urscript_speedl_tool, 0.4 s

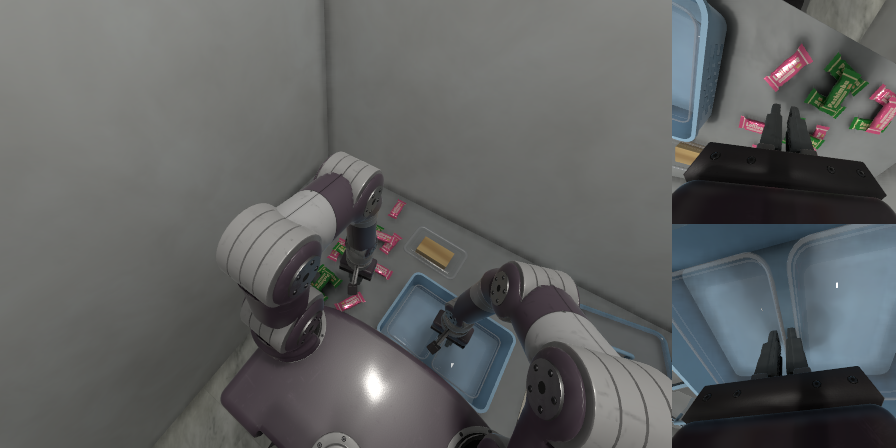R 327 883 178, 11 99 -9, -77 14 62, 12. L 62 803 340, 0 100 0, -91 0 40, 12. Base. Camera 934, 0 83 56, 100 0 0

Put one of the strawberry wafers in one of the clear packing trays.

speedl(in_tool([-0.001, -0.002, -0.014, 0.00, 0.00, 0.00]), a=5) # right
rq_move(222) # right
speedl(in_tool([-0.001, 0.016, 0.002, 0.00, 0.00, 0.00]), a=5) # left
rq_move(222) # left
set_base([0.000, 0.000, 0.000])
